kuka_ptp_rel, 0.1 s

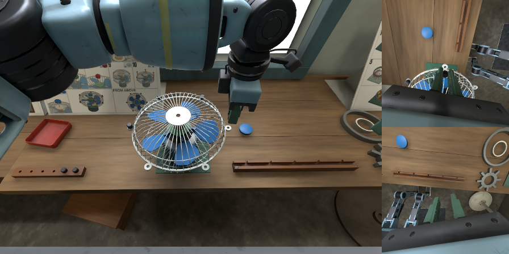R joints 144 76 -97 118 -77 101 23, 414 -386 996, 0 0 -100, 33 -94 0, 27. L joints 132 -4 -93 76 103 -88 163, 477 -100 954, 0 -1 -100, -99 12 0, 13. Torso joints 366. Base. Head 0 52. Camera 204 0 1260, 62 0 -79, 0 -100 0

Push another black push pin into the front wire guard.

R: PTP_REL {A1 0.02, A2 0.04, A3 0.01, A4 0.05, A5 0.01, A6 0.01, A7 0.02}
L: PTP_REL {A1 -0.58, A2 0.03, A3 -0.37, A4 0.28, A5 -0.51, A6 0.51, A7 0.19}
L: GRIP(0.0)
